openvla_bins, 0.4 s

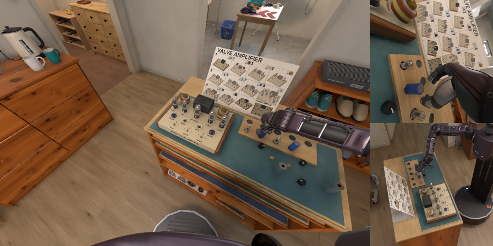R 382 21 643, 37 58 73, 1 -79 62, 40, tips 13 13 104, 20 65 105, 6 66 105, -8 34 55, -18 32 50. Base. Head 5 52. Camera 615, 0 -62 -79

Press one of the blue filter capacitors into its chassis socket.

128 142 146 128 128 128 97 128 132 128 128 126 128 128 125 128 128 128 128 128 128 128 128 128 128 128 128
